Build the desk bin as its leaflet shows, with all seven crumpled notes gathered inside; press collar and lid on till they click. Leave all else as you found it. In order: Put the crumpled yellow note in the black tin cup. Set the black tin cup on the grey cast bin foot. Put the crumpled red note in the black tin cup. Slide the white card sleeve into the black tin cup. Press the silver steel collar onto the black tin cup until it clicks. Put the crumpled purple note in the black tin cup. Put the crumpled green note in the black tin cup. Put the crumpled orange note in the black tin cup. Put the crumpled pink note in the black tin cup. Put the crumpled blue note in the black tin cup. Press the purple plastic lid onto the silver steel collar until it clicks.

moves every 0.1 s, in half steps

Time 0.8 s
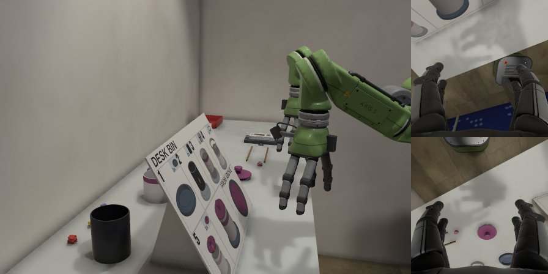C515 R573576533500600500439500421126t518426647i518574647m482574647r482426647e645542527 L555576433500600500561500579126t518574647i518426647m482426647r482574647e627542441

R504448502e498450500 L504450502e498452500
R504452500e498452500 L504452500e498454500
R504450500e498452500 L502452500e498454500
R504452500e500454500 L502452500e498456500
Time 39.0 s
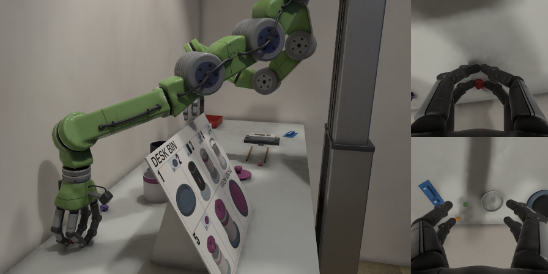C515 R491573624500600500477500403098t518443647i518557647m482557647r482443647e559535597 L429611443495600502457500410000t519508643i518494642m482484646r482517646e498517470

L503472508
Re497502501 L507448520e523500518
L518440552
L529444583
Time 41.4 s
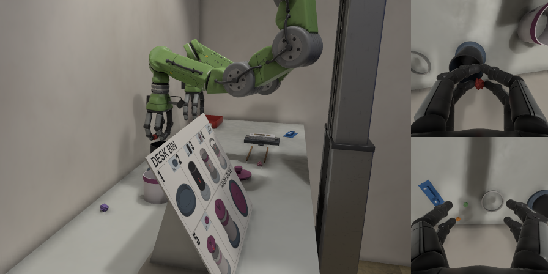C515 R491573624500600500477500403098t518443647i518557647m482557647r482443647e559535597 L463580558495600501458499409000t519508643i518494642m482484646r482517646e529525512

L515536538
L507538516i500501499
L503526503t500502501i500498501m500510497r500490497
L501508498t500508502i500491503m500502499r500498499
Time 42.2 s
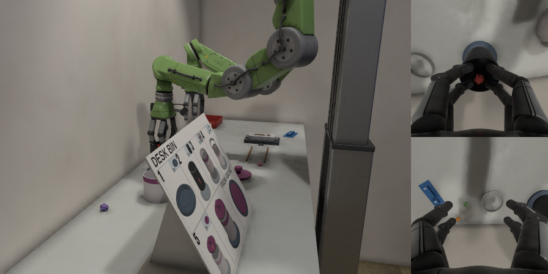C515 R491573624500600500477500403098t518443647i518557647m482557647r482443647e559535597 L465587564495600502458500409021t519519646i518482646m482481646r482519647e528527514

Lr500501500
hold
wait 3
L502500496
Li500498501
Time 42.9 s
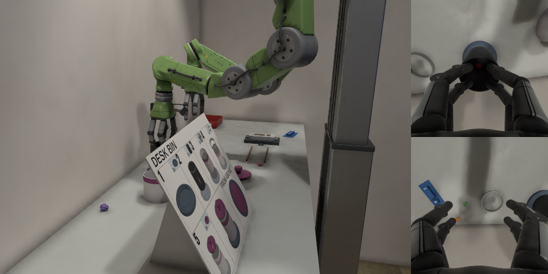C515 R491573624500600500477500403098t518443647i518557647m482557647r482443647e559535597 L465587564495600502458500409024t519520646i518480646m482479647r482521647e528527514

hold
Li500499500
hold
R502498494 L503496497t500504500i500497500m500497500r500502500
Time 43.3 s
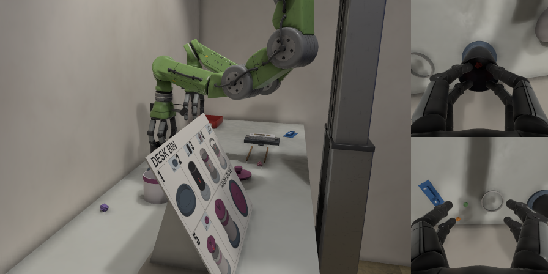C515 R491573624500600500477500403098t518443647i518557647m482557647r482443647e559535597 L465587564495600502458500409024t519520646i518479647m482479647r482521647e528527514

R496498472 L500474494t500509500i500490500m500492500r500508500
R490498446 L493452484t500514500i500484500m500487500r500513500
R484498416 L472450456t500518500i500482500m500483500r500517500
R481500397 L454462427t500517500i500483500m500482500r500518500
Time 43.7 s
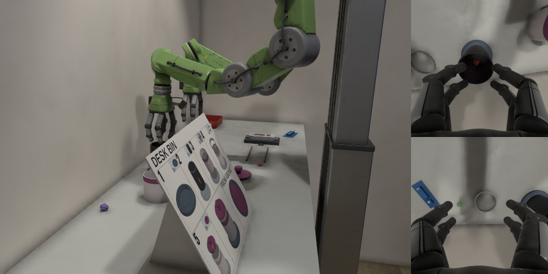C515 R489573615500600500477500403098t518443647i518557647m482557647r482443647e560536595 L463580560495600502458500409053t519534646i518465647m482467647r482533647e528525513

R479500386 L443470406t500517500i500483500m500482500r500519500
R478498385 L446476400t500516500i500484500m500483500r500518500
R476498384 L452478396498500499500
R477498387 L459478395
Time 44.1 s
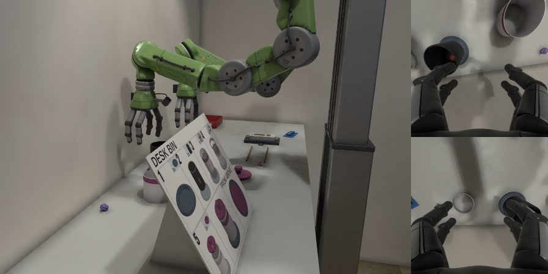C515 R485573591501600501477501403098t518443647i518557647m482557647r482443647e557537591 L451574540495600503458501409093t519555647i518446647m482447647r482554647e524523507

R479498388 L468478392498500499500
R479498386 L475478391498500499500
R478498385 L482478389
R477500387 L489480390
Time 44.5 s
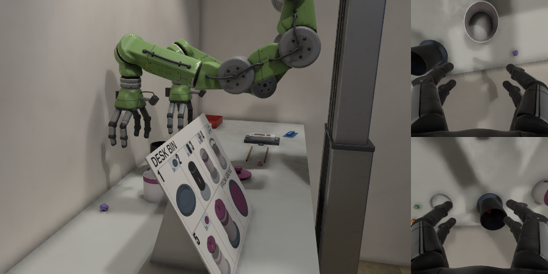C515 R481573571501600501477501403098t518443647i518557647m482557647r482443647e550536585 L446571520496600503457501409096t519556647i518444647m482445647r482556647e523521501

R477504387 L494478387
R477508387 L501478386496500498500
R478514390e476498473 L509478387e508458471
R478518390 L515478389e509456471
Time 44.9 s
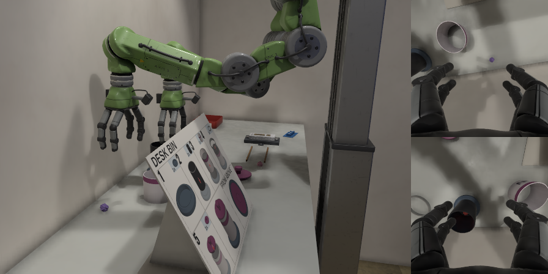C515 R475576544501600501477501403098t518443647i518557647m482557647r482443647e542535575 L445566494497600502457500410096t519556647i518444647m482445647r482556647e524517494

R478524390 L521478394
R478530394 L522480403
R478532400 L517482425
R479534407 L515490448
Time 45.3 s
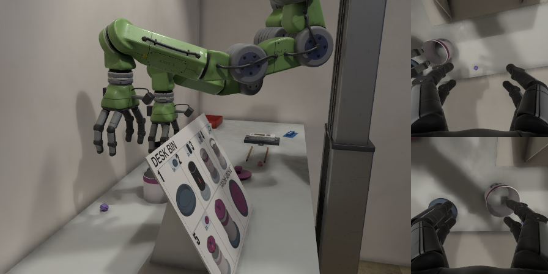C515 R471582522501600502477502403098t518443647i518557647m482557647r482443647e534530563 L449562473496600502457500409096t519556647i518444647m482445647r482556647e526512489

R484528427 L509494473
R490520451
R496510477
R500502494
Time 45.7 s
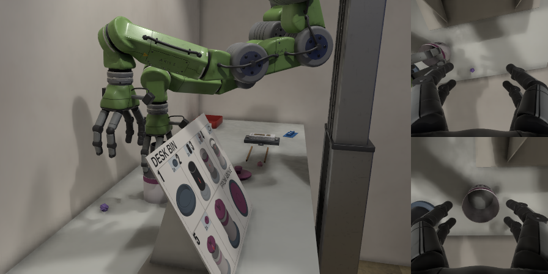C515 R468587510501600501477501403098t518443647i518557647m482557647r482443647e530525556 L450562470497600502457500410096t519556647i518444647m482445647r482556647e526512488

hold
hold
hold
hold
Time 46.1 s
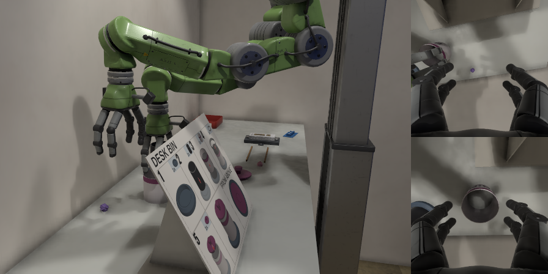C515 R468587510500600500477500403098t518443647i518557647m482557647r482443647e530525556 L450562470497600501457500409096t519556647i518444647m482445647r482556647e526512488

L503498503
hold
hold
hold
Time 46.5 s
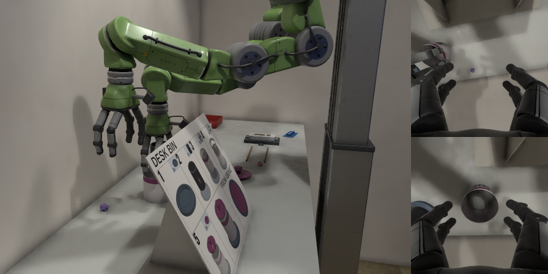C515 R468587510500600500477500403098t518443647i518557647m482557647r482443647e530525557 L450562470497600501458500409096t519556647i518444647m482445647r482556647e526512488

R501516503
R499534502
R499546502
R502548501
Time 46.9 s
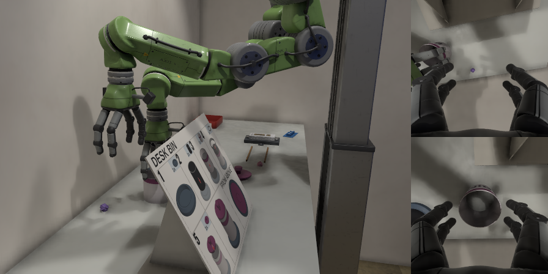C515 R468593510501600501477501403098t518443647i518557647m482557647r482443647e529524556 L450562470497600501457500409096t519556647i518444647m482445647r482556647e526512488

R502542501
R504532502
R501516503
hold
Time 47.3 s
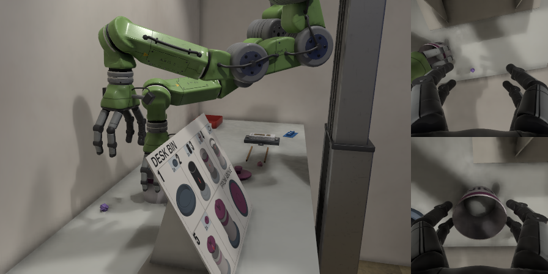C515 R467600510501600500477501403098t518443647i518557647m482557647r482443647e528524556 L450562470497600501457500409096t519556647i518444647m482445647r482556647e526512488

hold
R504498502t500504500i500498500m500498500r500503500
Rt500510500i500492500m500492500r500508500
Rt500512500i500488500m500488500r500512500
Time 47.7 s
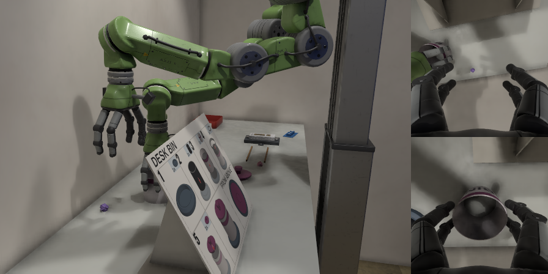C515 R467600510500600500477500403086t518450647i518552647m482552647r482448647e528524556 L450562470497600501457500409096t519556647i518444647m482445647r482556647e526512488

Ri500488500m500488500r500512500
Rt500505500i500489500m500489500r500510500
Rt500495500i500497500m500497500r500504500
Rt500502500i500488499m500488499r500513499
Rt500510500i500479498m500479498r500523498
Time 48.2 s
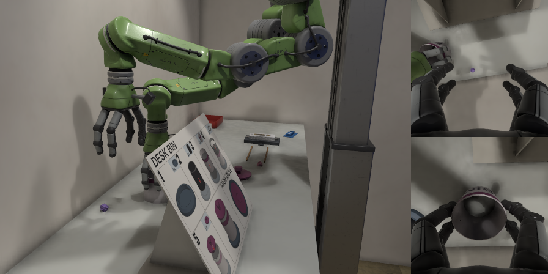C515 R467600510500600500477500403079t518451647i518547647m482546647r482453647e528524556 L450562470497600501457500409096t519556647i518444647m482445647r482556647e526512488

Rt500514500i500475497m500475497r500527497
Rt500512499r500528496
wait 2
R501476503
R500452506
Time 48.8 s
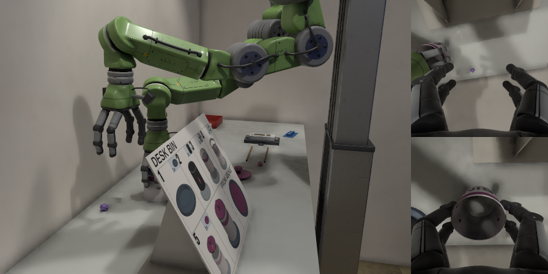C515 R467599510500600500477500403075t519453647i518544647m482544647r482453647e529524556 L450562470497600501457500409096t519556647i518444647m482445647r482556647e526512488

R492432519
R486424533
R479414541
R476412544
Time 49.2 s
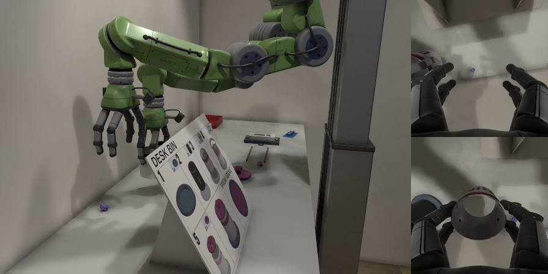C515 R464581516500600500477499403075t519453647i518544647m482544647r482453646e529525559 L450562470497600501457500409096t519556647i518444647m482445647r482556647e526512488

R476418542
R478424539
R485440531
R489458521
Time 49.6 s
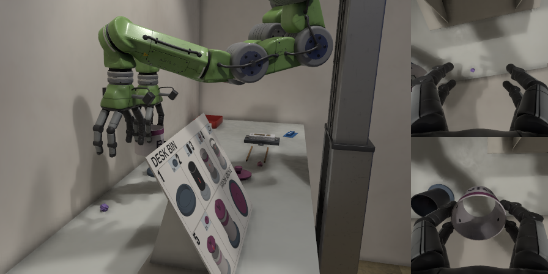C515 R459569523500600500477499403075t519453647i518544647m482544647r482453646e525522561 L450562470497600501457500409096t519556647i518444647m482445647r482556647e526512488

R497478514
R500490506500500500500
hold
hold
B500499500
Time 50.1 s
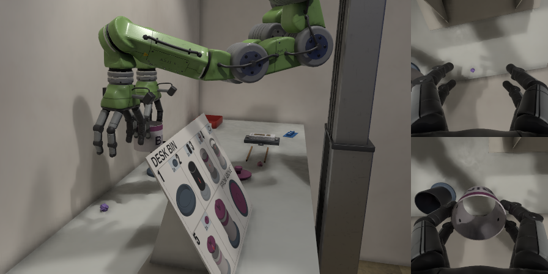C515 R458566524500600500477500403075t519453647i518544647m482544647r482453646e524521562 L450562470497600501457500409096t519556647i518444647m482445647r482556647e526512488

B500491500
B500478500
B501462500
B501450500
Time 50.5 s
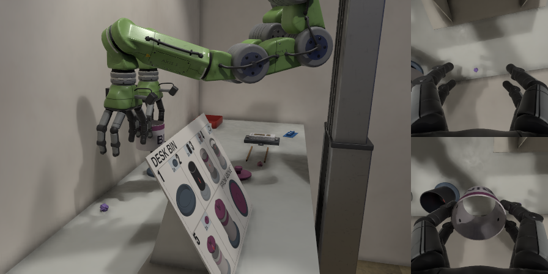C515 R460566530500600501477501403075t519453647i518544647m482544647r482453646e526522570 L452562476497600502458501409096t519556647i518444647m482445647r482556647e528512496

B501443500
B501443500
B501449500
B500461500
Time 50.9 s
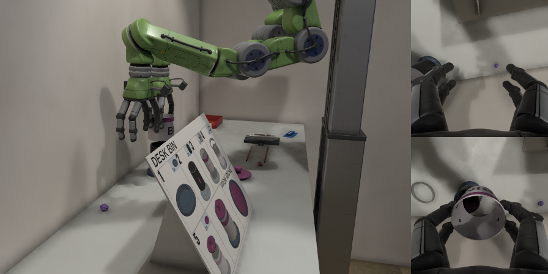C515 R466566557500600499477499403075t519453647i518544647m482544647r482453646e531521592 L457561503497600500457499410096t519556647i518444647m482445647r482556647e533512518

B500476500
hold
hold
hold
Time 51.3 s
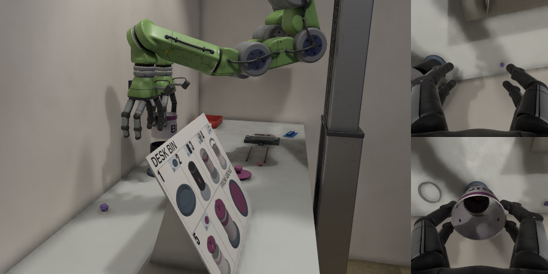C515 R467566561500600499477499403075t519453647i518544647m482544647r482453646e532521597 L458561507497600501457499409096t519556647i518444647m482445647r482556647e534512524

hold
hold
hold
R498504521 L504496506
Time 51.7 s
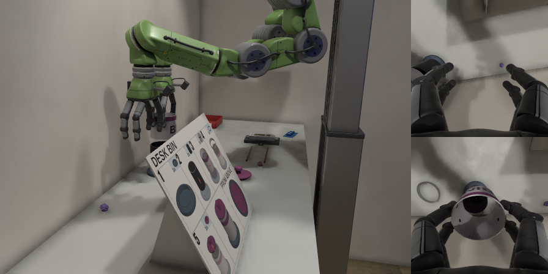C515 R466566560500600500477500403075t519453647i518544647m482544647r482453646e532521598 L458562506497600501458500409096t519556647i518444647m482445647r482556647e534512524

R490514524
R490522520
R495524511
R502516505
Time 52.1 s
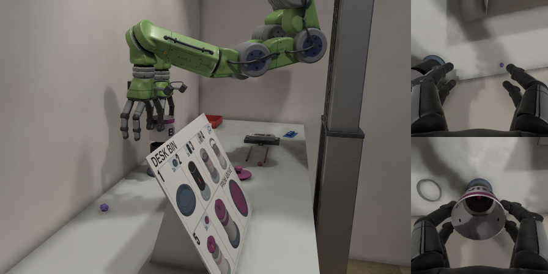C515 R464569564500600500477500403075t519453647i518544647m482544647r482453646e532522600 L458562506497600501457500410096t519556647i518444647m482445647r482556647e534512524

R503504503
hold
hold
hold
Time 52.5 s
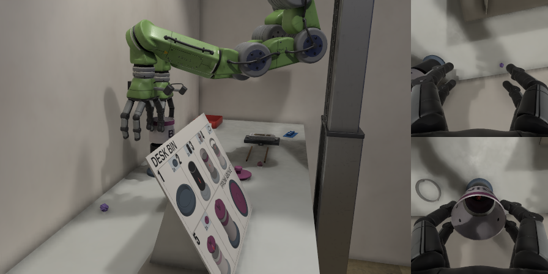C515 R464571564500600500477500403075t519453647i518544647m482544647r482453646e532523600 L458562506497600501458500409096t519556647i518444647m482445647r482556647e534512524

hold
hold
hold
hold
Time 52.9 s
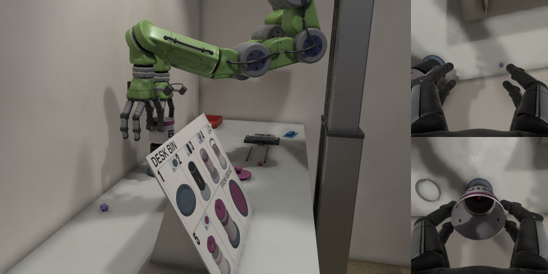C515 R464571564500600500477500403075t519453647i518544647m482544647r482453646e532523600 L458562506497600501457500409096t519556647i518444647m482445647r482556647e534512524

R504498502
hold
hold
R502508501
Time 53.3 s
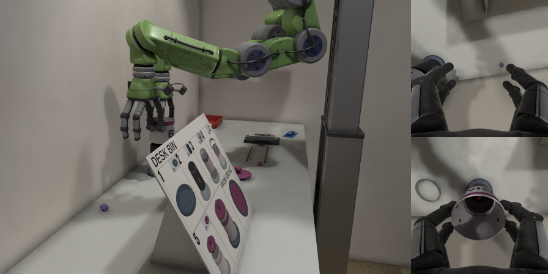C515 R464571564500600500477500403075t519453647i518544647m482544647r482453646e532523600 L458562506497600501457500409096t519556647i518444647m482445647r482556647e534512524

R504516500
R504516500
R504510502
R503508503
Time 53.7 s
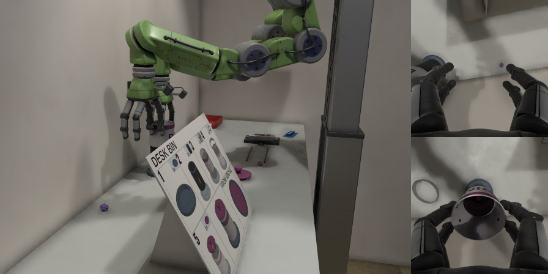C515 R465574564500600500477500403075t519453647i518544647m482544647r482453646e532523600 L458562506497600501457500409096t519556647i518444647m482445647r482556647e534512524

R503510503
R502518501
R502528501
R504540502
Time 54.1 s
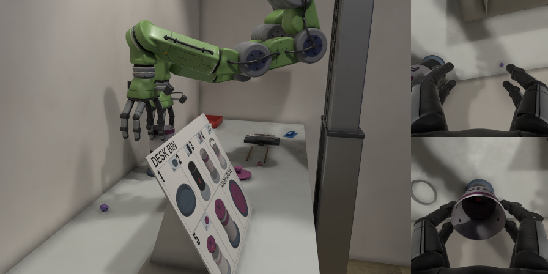C515 R465579564500600500477500403075t519453647i518544647m482544647r482453646e533524600 L458562506497600501457500409096t519556647i518444647m482445647r482556647e534512524

R504548502
R504552502
R501552503
R503548503
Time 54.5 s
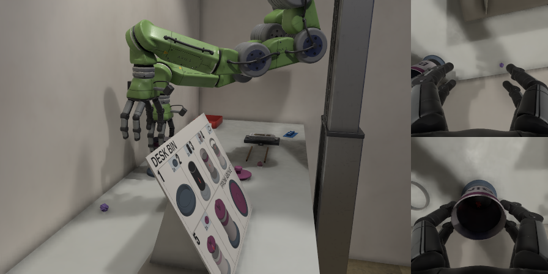C515 R465590564501600500477500403075t519453647i518544647m482544647r482453646e533525600 L458562506497600501457500409096t519556647i518444647m482445647r482556647e534512524

R504542502
R502530501
R502518501
R502506501
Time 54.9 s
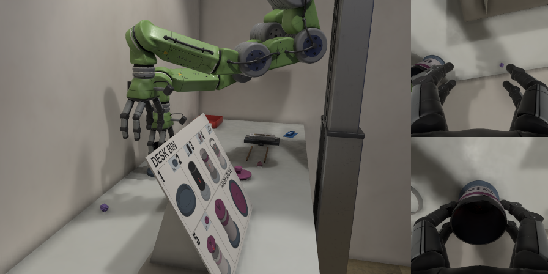C515 R464596564500600500477500403075t519453647i518544647m482544647r482453646e533525600 L458562506497600501457500409096t519556647i518444647m482445647r482556647e534512524

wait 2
R503500503t500506500i500488499m500488499r500514499
Rt500499500i500499500m500499500r500500501
Ri500501500m500501500r500499500
Rt500499500i500501500m500501500r500499500
Rt500498500i500502500m500502500r500499500
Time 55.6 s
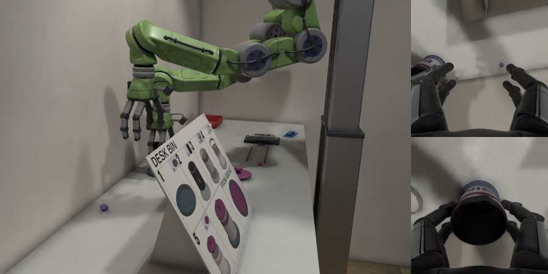C515 R465596564500600500477500403079t519451647i518546646m482546647r482451647e533525600 L458562506497600501458500409096t519556647i518444647m482445647r482556647e534512524

Rt500497500i500502500m500502500r500498500
Rt500496500i500506500m500506500r500496500
Rt500498500i500505500m500505500r500498500
Ri500503500
